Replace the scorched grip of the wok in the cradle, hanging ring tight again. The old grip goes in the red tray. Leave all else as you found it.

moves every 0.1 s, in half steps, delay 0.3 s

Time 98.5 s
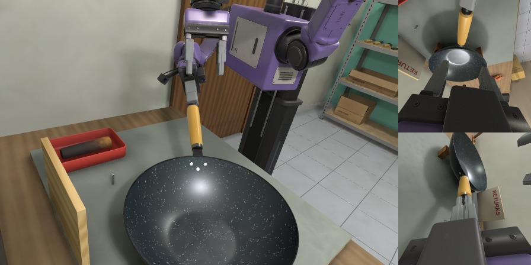C530 R506575412515534407462415462005e503591538 L509548394513592462599491513060e584480417

hold
hold
hold
R500498500501502497540
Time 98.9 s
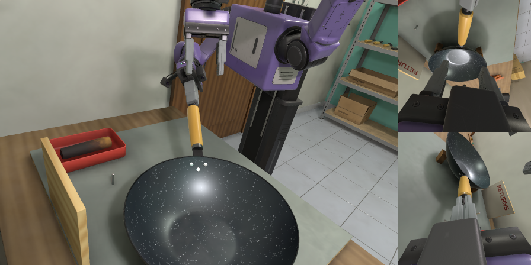C530 R506575412515534407454420462005e502591538 L509548394513592462599491513060e584480417

R500498500501502497540
R500498500501500497540
R501500502499500498523
hold
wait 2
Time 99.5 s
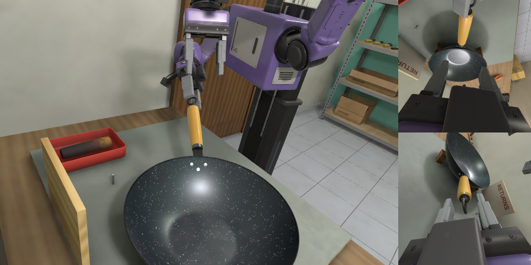C530 R506575412515535407453420462046e502591538 L509548394513592462599491513060e584480417

hold
R498496511
R495488529
R491480549
R489476561
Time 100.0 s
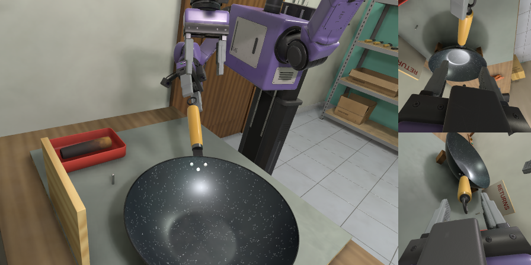C530 R506575412515534407453420463060e503592539 L509548394513592462599491513060e584480417

R490476566
R490476566
R490478559
R491482549
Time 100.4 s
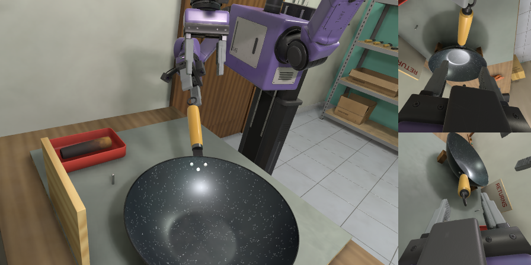C530 R505571420515534407453420463060e500593546 L509548394513592462599491513060e584480417

R493488533
hold
hold
hold
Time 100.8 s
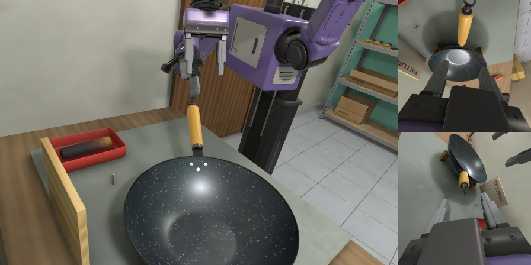C530 R503568430515534407453420463060e497594552 L509548394513592462599491513060e584480417

hold
hold
R499498503
hold
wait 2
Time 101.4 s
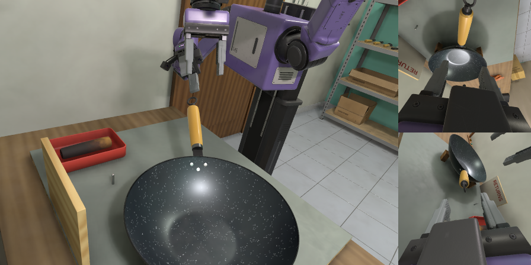C530 R503567431515534407453420463060e497594553 L509548394513592462599491513060e584480417

R500500500
hold
hold
hold
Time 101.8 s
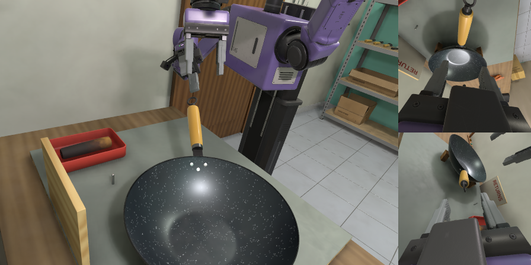C530 R502567432515534407453420463060e497594553 L509548394513592462599491513060e584480417

hold
hold
hold
hold
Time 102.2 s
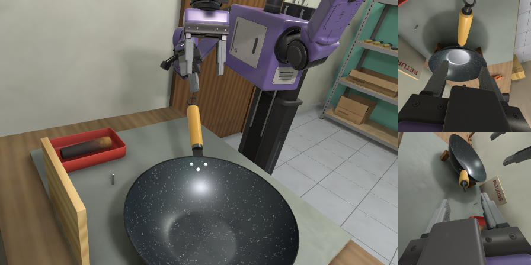C530 R502567431515534407453420463060e497594553 L509548394513592462599491513060e584480417

hold
hold
hold
hold
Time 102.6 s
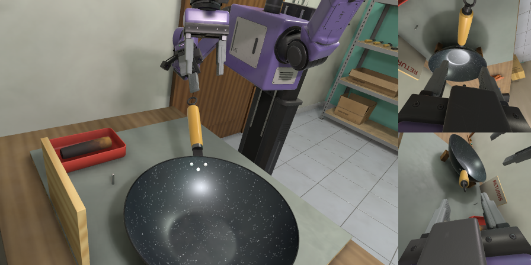C530 R502567431515534407453420463060e497594553 L509548394513592462599491513060e584480417

done
